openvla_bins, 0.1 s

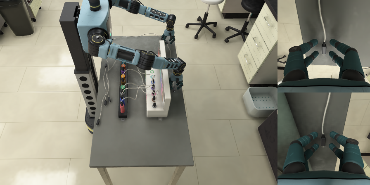R 261 -47 1598, 0 62 79, 100 1 0, 28, tips 19 -22 131, 19 23 131, -19 22 131, -19 -22 131. L 248 -436 1874, 0 55 84, -100 6 -5, 28, tips 19 22 131, 19 -22 131, -19 -22 131, -19 23 131. Base. Camera 1306, 0 -58 -82

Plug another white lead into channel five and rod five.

128 129 130 128 128 128 65 128 128 128 128 128 128 128 128 128 128 128 128 128 130 129 128 128 128 65 128 128 128 128 128 128 128 128 128 128 128 128 128 128 128
